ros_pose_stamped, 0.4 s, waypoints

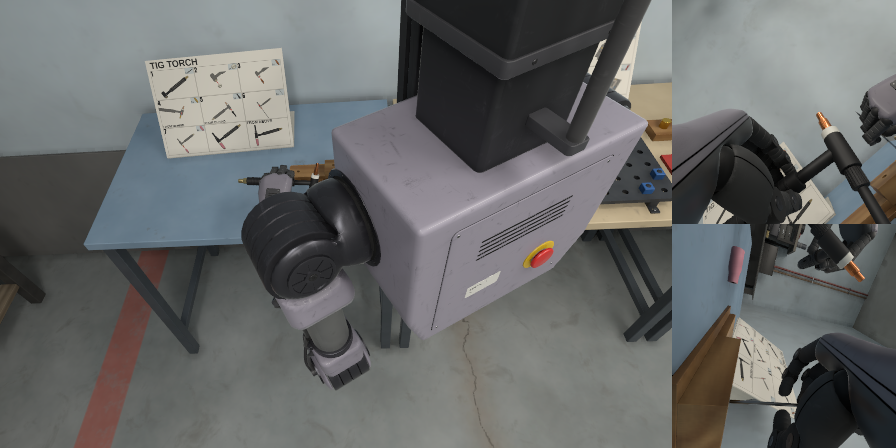R 605 -140 949, 97 -7 -25, 17 90 39, 5, tips 16 32 109, 22 61 109, 5 43 74, -11 40 66, -27 38 60. L 527 81 999, 72 -41 -56, -43 37 -83, 14, tips 15 -31 124, 22 -60 126, 5 -60 125, -12 -60 122, -30 -55 109. Base. Camera -263 293 1803, 58 -24 -78, -46 -88 -7
right_pose: {position: {x: 0.6052, y: -0.1403, z: 0.9487}, orientation: {x: 0.192, y: 0.768, z: 0.106, w: 0.602}}
right_gripper: {position: 0.0051}
right_thumb: {thumb_x: 0.0158, thumb_y: 0.0320, thumb_z: 0.1086}
right_index: {index_x: 0.0221, index_y: 0.0608, index_z: 0.1092}
right_middle: {middle_x: 0.0050, middle_y: 0.0433, middle_z: 0.0744}
right_ring: {ring_x: -0.0113, ring_y: 0.0402, ring_z: 0.0660}
right_little: {little_x: -0.0271, little_y: 0.0379, little_z: 0.0599}
left_pose: {position: {x: 0.5268, y: 0.0811, z: 0.9986}, orientation: {x: -0.402, y: 0.785, z: -0.392, w: 0.261}}
left_gripper: {position: 0.0143}
left_thumb: {thumb_x: 0.0150, thumb_y: -0.0307, thumb_z: 0.1241}
left_index: {index_x: 0.0216, index_y: -0.0602, index_z: 0.1255}
left_middle: {middle_x: 0.0050, middle_y: -0.0599, middle_z: 0.1253}
left_ring: {ring_x: -0.0119, ring_y: -0.0596, ring_z: 0.1218}
left_little: {little_x: -0.0298, little_y: -0.0552, little_z: 0.1093}
base: {forward: 0.0000, left: 0.0000, turn_left: 0.000}

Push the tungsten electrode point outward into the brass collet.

right_gripper: {position: 0.0000}
right_thumb: {thumb_x: 0.0158, thumb_y: 0.0376, thumb_z: 0.1078}
right_index: {index_x: 0.0219, index_y: 0.0529, index_z: 0.1093}
right_middle: {middle_x: 0.0050, middle_y: 0.0433, middle_z: 0.0747}
right_ring: {ring_x: -0.0113, ring_y: 0.0402, ring_z: 0.0654}
right_little: {little_x: -0.0271, little_y: 0.0379, little_z: 0.0600}
left_pose: {position: {x: 0.5269, y: 0.0813, z: 0.9992}, orientation: {x: -0.402, y: 0.785, z: -0.392, w: 0.261}}
left_gripper: {position: 0.0000}
left_thumb: {thumb_x: 0.0190, thumb_y: -0.0686, thumb_z: 0.1061}
left_index: {index_x: 0.0196, index_y: -0.0365, index_z: 0.1146}
left_middle: {middle_x: 0.0050, middle_y: -0.0487, middle_z: 0.1202}
left_ring: {ring_x: -0.0129, ring_y: -0.0556, ring_z: 0.1207}
left_little: {little_x: -0.0302, little_y: -0.0550, little_z: 0.1093}
base: {forward: 0.0001, left: 0.0000, turn_left: 0.000}
